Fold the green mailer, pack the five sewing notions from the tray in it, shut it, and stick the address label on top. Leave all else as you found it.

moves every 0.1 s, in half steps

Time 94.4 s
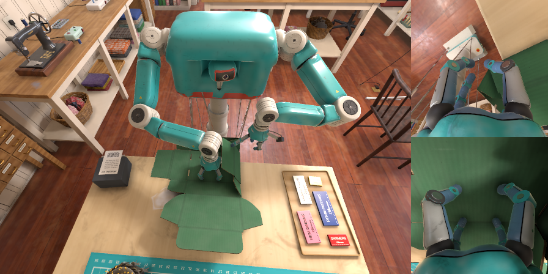C554 R501690343501600500566499425083t500452623i548500623m500548623r452500623e435638375 L549674367497600499519500402026t500520623i520500623m500480623r400500605e621630374

Rr498500500 L511502499499500502500
Ri507500501 L544502495499498508500
Rm500499500 L574502492498498512500
Rm500501500 L586500494498500514500r499500499
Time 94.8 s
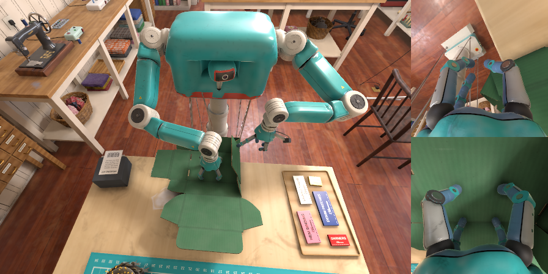C554 R501690343501600500566500425081t500452623i548500624m500546623r452500623e435638375 L557674366491600498520500402026t500520623i520500623m500480623r401500606e632628381

R499518504 L586498494498500512500
L585498491499500510500r499500499
Ri507500500r497500500 L577486489500502506500
Rm500502500 L554456481500508500500
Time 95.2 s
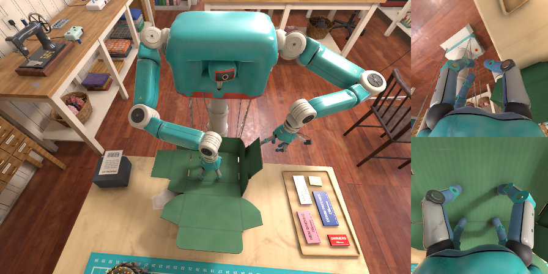C554 R501690343501600500566500425081t500452623i548500624m500546623r452500623e435638375 L575673364484599497518500402026t500520623i520500623m500480623r401500606e648618397

L530426472500514494500
L508410467501518492500
L491408468501512490500
Rm500503501r497500501 L465416472504488489500
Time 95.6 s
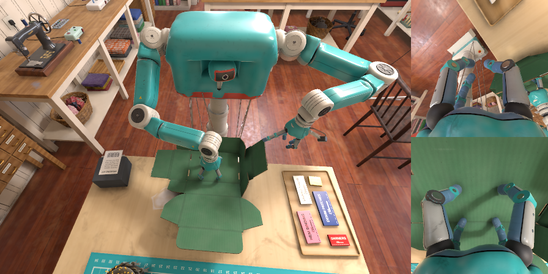C554 R501690343501600500566499425081t500452623i548500623m500546623r452500623e435638375 L578656358489599498508499400026t500520623i520500623m500480623r401500606e647609392

L441430479506462489500
L427446485504446489500
Rm500504500 L421454490503438490500e423468419
L421458490503434490500e424450428
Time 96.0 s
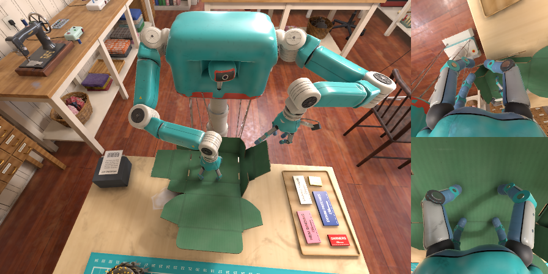C554 R501690343501600500566499425081t500452623i548500623m500546623r452500623e435638375 L566645355496600499537500407026t500520623i520500623m500480623r401500606e633605374

L433462492502442492500e435446446
Rm500504500 L462478494501466496500e460460473
Le492484493
R499518504
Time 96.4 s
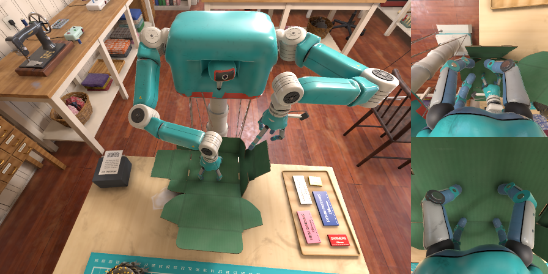C554 R501690343500600500566500425084t500452623i549500623m500549623r453500623e435638375 L554638354500600500566499425026t500520623i520500623m500480623r401500606e624597367

hold
R497506503 L499494497t500515500i515500500m500485500r538500519
R498466506m500501501 Lt500523500i523500500m500477500r554500519
R491424508501498503500m500499500 Lt500529500i529500500m500470500r541500514
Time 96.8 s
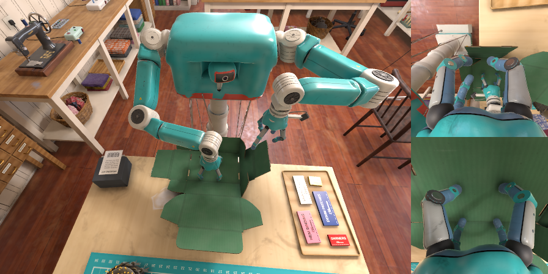C554 R501688344500600500566501425085t500452623i553500624m500551623r450500624e435638374 L554639353500600500566500425048t500532623i530500624m500470624r427500622e624597367

R472400504500488500500i498500500m500498500r501500500e469452480 Lt500528500i530500500m500470500r513500502
R441412500500476500500i495500500e439438481 Lm500479499
R409442494502464501500i494500500m500498500r502500500e413446496 Li512500499r495500499
R387468492502456501500 L485498501
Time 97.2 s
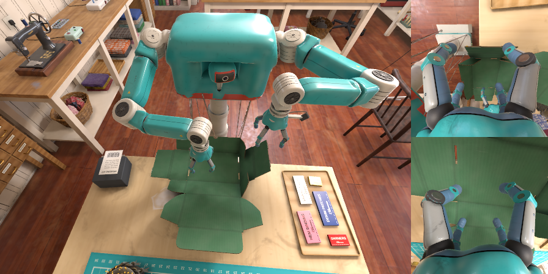C554 R489671343499600500578501437084t500452623i550500624m500549623r451500624e423627371 L554639354500600500566500425103t500559624i558500624m500442623r442500624e624597367

R379478491502452501500 L441502500
R377478491502452501500 L399510500
R378478489502452501500 L381518498
R378478489502452501500 L385530497
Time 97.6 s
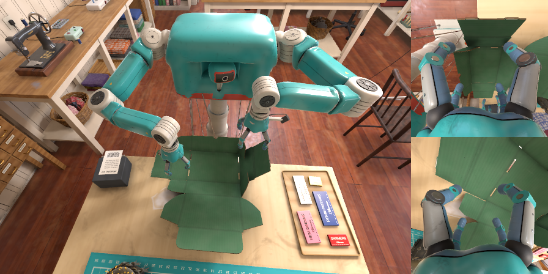C554 R462667340499600501595501468083t500452623i548500624m500548623r451500624e401621378 L536642353500600500566500425105t500559624i559500623m500441623r441500624e607599359

R380476489500452500500 L400550498498500499500
R385478487500450500500 L416570499
R398482470501448503500 L436582497
R422488448501448504500 L457586497
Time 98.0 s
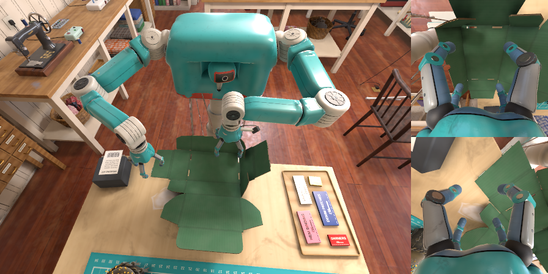C554 R437663336498600501600501505083t500452623i548500624m500548623r451500624e388614387 L517656352501600500566500425105t500559624i559500623m500441623r441500624e588607355

R463498425499450504500 L478582497
R495504410499454504500 L489576501
R509504406498456506500 L496574501
R511504407498456508500 L495574503
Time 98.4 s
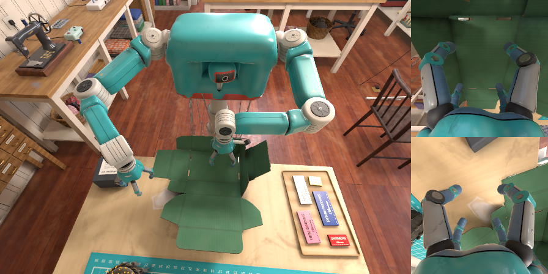C554 R433664318496600500592504539083t500452623i548500624m500548623r451500624e397612379 L513674351500600500566500425105t500559624i559500623m500441623r441500624e585617357

R511506405496456505500 L497570503
R509504417496462505500 L497562501
R506502456497478503500 L499550502
R502498488 L501534503
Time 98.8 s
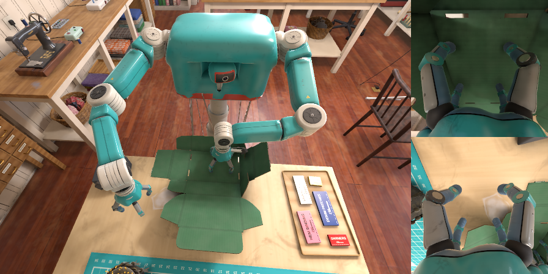C554 R435665301493600497579507561083t500452623i548500624m500548623r451500624e411611371 L513688351500600500566500425105t500559624i559500623m500441623r441500624e583624359

L499514504
hold
hold
R502498501
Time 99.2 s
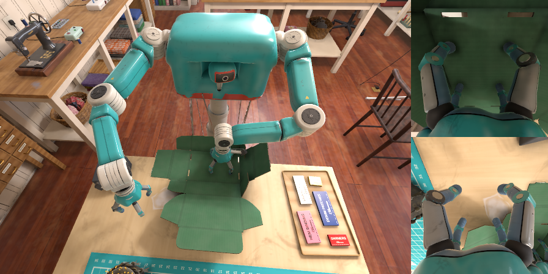C554 R435665301493600496579508561083t500452623i548500624m500548623r451500624e411611371 L513690351500600500566500425105t500559624i559500623m500441623r441500623e583625359

Lr499500500
L501502503
R502496501
hold
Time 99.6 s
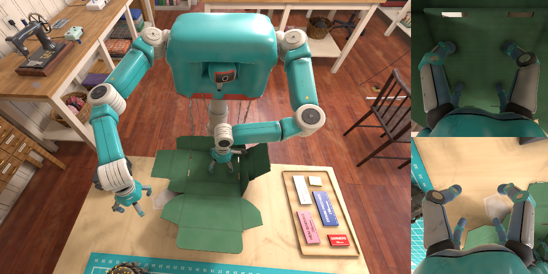C554 R435665301493600496579508561083t500452623i548500624m500548623r451500624e411611370 L513690351499600500566500425105t500559624i560500623m500441623r441500623e583625359

R502496501
Lm500499501r498500500
hold
hold
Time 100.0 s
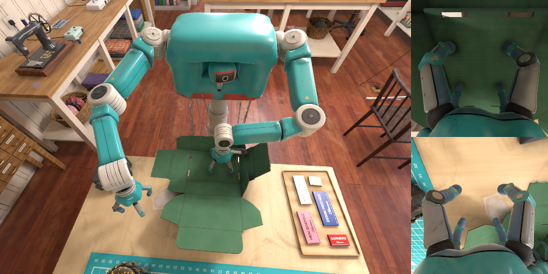C554 R435665301493600496579508561083t500452623i548500624m500548623r451500624e412611370 L513690351499600500566500425105t500559624i560500623m500441623r441500623e583625359

L501506503
L501510504m500499500
L501514504
L501516503
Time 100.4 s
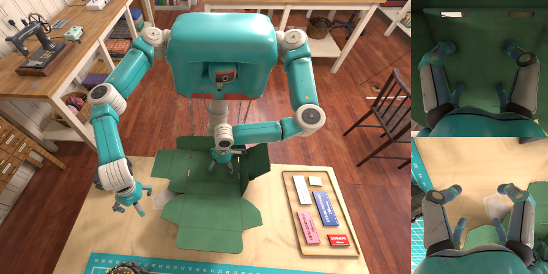C554 R435665301493600496579508561083t500452623i548500624m500548623r451500624e412611370 L513690351499600500566501425105t500560623i560500623m500441623r441500623e584625359

hold
hold
Rt500501500i496500500m500505500r502500500
Rt500521500i485500500m500507501r516500500 L501518504
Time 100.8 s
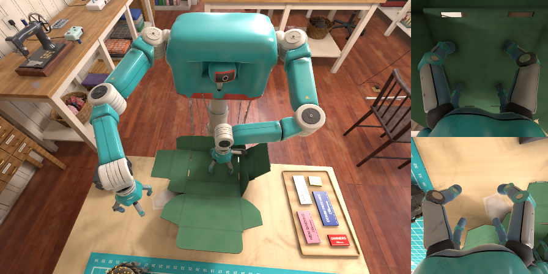C554 R435665301493600496579508561083t500452623i548500624m500549623r452500624e412611370 L513690351499600500566501425105t500560623i560500623m500441623r440500623e583625359

Rt500521501i487500501m500517498r514500501 Lt500500499i500500501
Rt500521500i487500501m500519496r513500501
Rt500513499i488500500m500519495r513500500
Ri487500499m500519493r513500499
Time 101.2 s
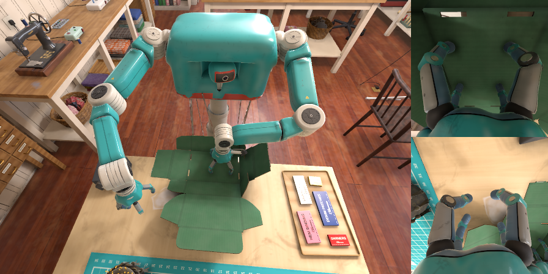C554 R435665301493600496579508561078t500476624i533500625m500567621r467500625e412611370 L513690351499600500566501425106t500559623i560500623m500440623r441500623e583625359

Ri487500498m500516493r513500498 Lt500500501i499500501r498500500
Ri491500499m500513495
Rm500509496r505500499
Rm500507497
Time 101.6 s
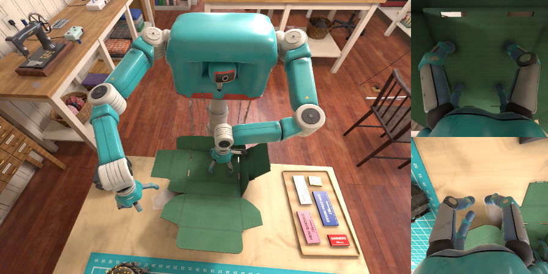C554 R435665301493600496579508561092t500480623i521500623m500584614r479500623e412611370 L513690351499600500566501425106t500560623i560500623m500440623r441500623e583625359

Rm500507497
Rm500506497
Rm500506497
Rm500506496
R498498499m500506496
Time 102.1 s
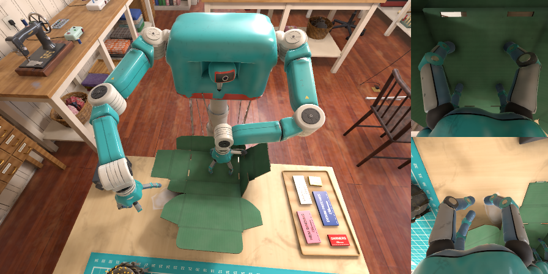C554 R435665301493600496579508561102t500480623i520500623m500595609r480500623e412611370 L513690351499600500566501425106t500560623i560500623m500440623r441500623e583625359

R497498497m500504497 Li498500501
Rm500502498
R500498500
hold
Lt500500499r497500501
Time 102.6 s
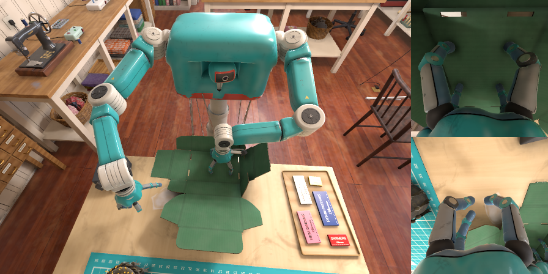C554 R435665301493600496579508561105t500480623i520500623m500597607r480500623e412611370 L513690351499600500566500425106t500560623i560500623m500440623r441500623e583625359

R500514500500498500500
R503542499499496502500
R504564499499496502500
R504570499499496502500 Lt500500501
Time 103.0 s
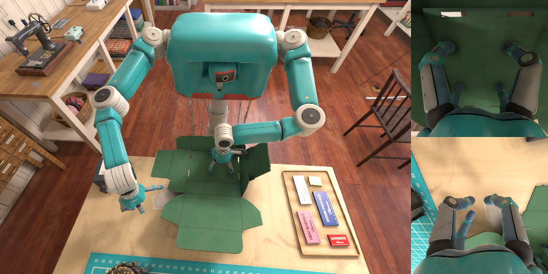C554 R435674301492600496577508563104t500480623i520500623m500597607r480500623e413615371 L513690351499600500566500425106t500560622i560500623m500440623r441500623e583625359

R506568500 Lr497500500
R504568499499496502500
R511558506
R521538519498504499500e496518507 Li497500501
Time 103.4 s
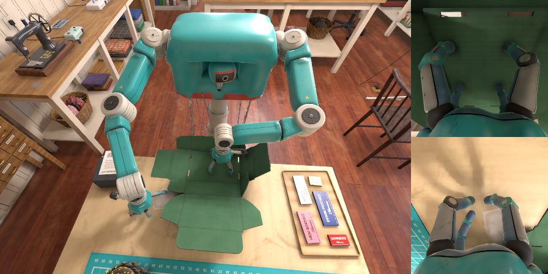C554 R437688301492600496576509565104t500480623i520500623m500597607r480500623e418622371 L513690351499600500566500425106t500560623i560500623m500440623r441500623e583625359

R526512531502510494500e478506510
R520486542508516488500
R513472552511522485500m500502498
R506470561508528488500m500503497
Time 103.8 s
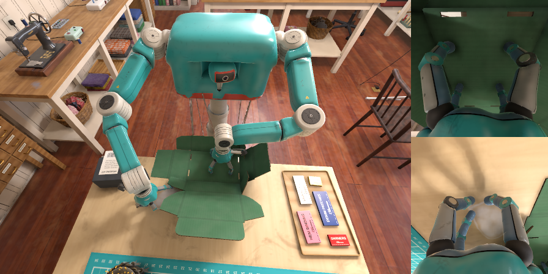C554 R442688309497600499582503558104t500480623i520500623m500597607r480500623e410623374 L513690351499600500566500425106t500560623i560500623m500440623r441500623e583625359

R503476564504532493500m500504496 L501516504r496500500
R505482564501538496500m500505496
R508486561501542498500 Lm500500499
R512488556502542501500 Lr496500499
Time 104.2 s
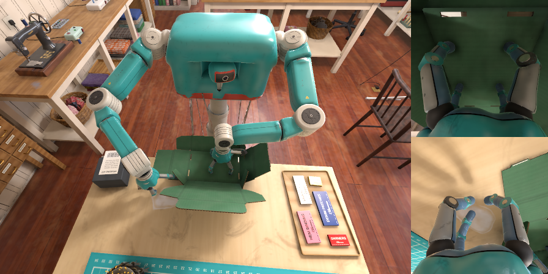C554 R443684324502600501595498531106t500480623i520500623m500599606r480500623e399624381 L513690351499600500566500425106t500560623i560500623m500440623r441500623e583625359

R517488552502542501500m500503497
R527486548500542500500m500501499 Li496500501
R540486534500538500500m500498501 Lm500500501
R557490514500528500500m500497502 Lr496500500
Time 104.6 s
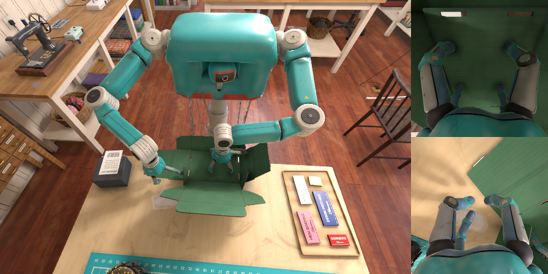C554 R448681334502600501600498500105t500480623i520500623m500598606r480500623e396626384 L513690351500600500566500425106t500560623i560500623m500440622r441500623e583625359

R551494499500516500500m500496503 L503516503
R526498498
R504498499m500502498 Li496500502
Rm500505496
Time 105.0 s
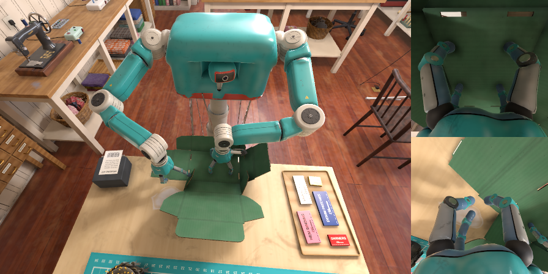C554 R455681334502600500600498493101t500480623i520500623m500594609r480500623e400627382 L513690351499600500566500425106t500560623i560500623m500440623r439500623e583625359

hold
R499498496m500505496 L502516501m500500501r498500501 B499500500
R501498492m500505495 L503516497r499500501 B497500500
R500496485 L503518490 B494500499
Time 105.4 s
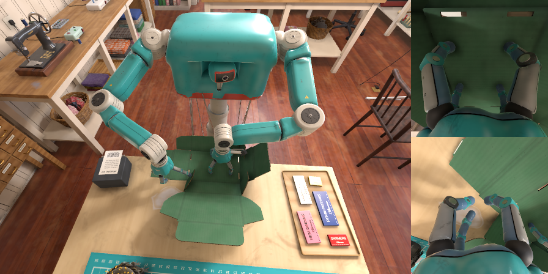C554 R455681334502600500600498493106t500480623i520500623m500599606r480500623e400627382 L513690351500600500566501425105t500560623i560500624m500441623r439500623e583625360

R500496481m500502498 L501518484i495500501 B491500499
R498496479m500501500 L500518479t500499500i497500501m500501501r501500501 B489500498
R498498474m500499501 L501518477t500494500i491500501m500508501r509500501 B487500497
R498498472m500496503 L500518475t500489501i484500501m500516501r516500501 B486500497
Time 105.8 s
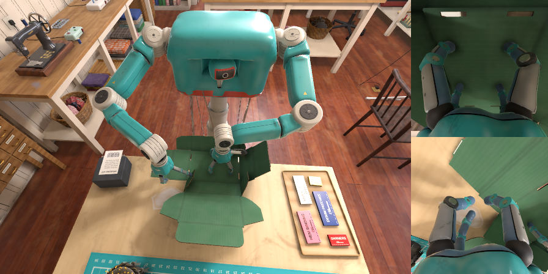C554 R455681334502600501600498493108t500480623i520500623m500601604r480500623e403626385 L513690351499600500566501425105t500559623i560500624m500441624r439500623e582625364

R498498474m500499500 L499518477t500487501i481500501m500519501r520500501 B487500497
R499498477m500503497 L500518479t500490501i483500501m500517501r518500501 B489500497
R500500481 L503518484t500496500i489500501m500510501r510500501 B491500498
R502498486 L506518489t500501499i496500500m500504500r503500500 B493500499
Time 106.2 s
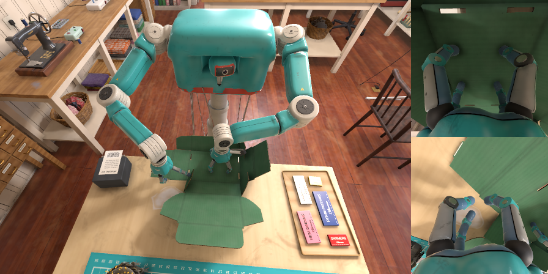C554 R455681334502600501600498493105t500480623i520500623m500598607r480500623e406625388 L512690351499600500565501424090t500551624i553500624m500447624r448500624e581624368

Rm500502498 Lt500504499i500500501m500499500r499500500
R501496496 L508518502499498497500t500505500i502500500r497500500
L508518502t500507500i508500500m500493500r492500500
Li509500499m500491499r490500499
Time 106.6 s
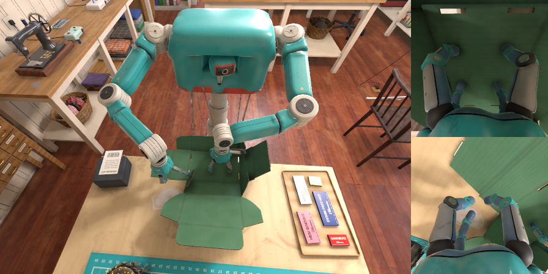C554 R455681334502600501600498493107t500480623i520500623m500599605r480500623e407625389 L512690351499600500566501424096t500556624i553500623m500447624r448500623e581624369

R502498501 Li510500499m500490499r489500499
R504498499 L507520504i512500499m500489499r489500499
R503498499 Li511500499
L505518506m500489499
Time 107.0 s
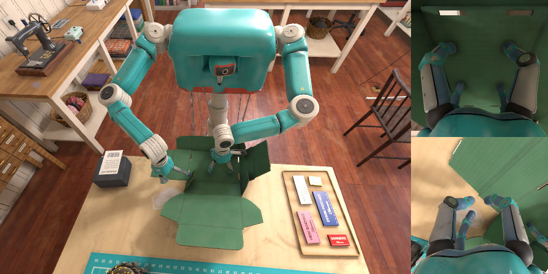C554 R455681334502600501600498493106t500480623i520500623m500599606r480500623e407625389 L512690351499600501566501425101t500559623i559500623m500444623r437500623e581624369

Li507500499m500489499r502500500
Li498500501m500489499r504500501
R496498499500498500500 Lt500502500i495500501m500488499r504500501
R471500485501486498500
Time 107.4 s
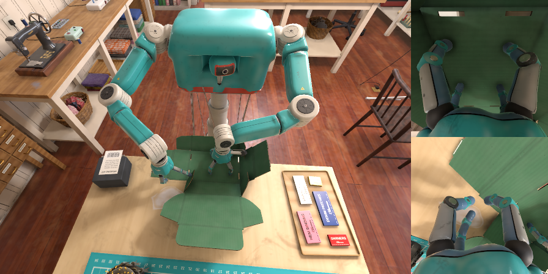C554 R455681334502600500600498493106t500480623i520500623m500599606r480500623e407625389 L513690350499600500566501425102t500558623i564500623m500443623r438500623e581624369

R441502473499474497500 Li496500500m500488499r502500500
R433484500499482497500 Lt500503500i495500501m500489499
R441460540501500498500
R453446569500514500500 Li494500502m500499500r503500501
